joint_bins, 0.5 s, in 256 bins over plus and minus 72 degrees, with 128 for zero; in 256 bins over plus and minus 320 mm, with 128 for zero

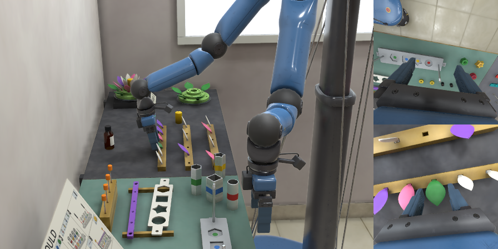R joints -17 35 37 3 -83 16, 536 -59 864, -20 0 -98, -1 100 0, 57. L joints 70 28 80 0 -108 -70, 255 699 1029, 0 0 -100, 0 100 0, 94. Torso joints 831. Base. Camera 446 1746 1729, -2 -92 -40, -100 2 -1

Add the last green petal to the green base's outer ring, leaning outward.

128 127 129 128 127 128 121 128 128 128 128 128 128 255 128 128 128 128
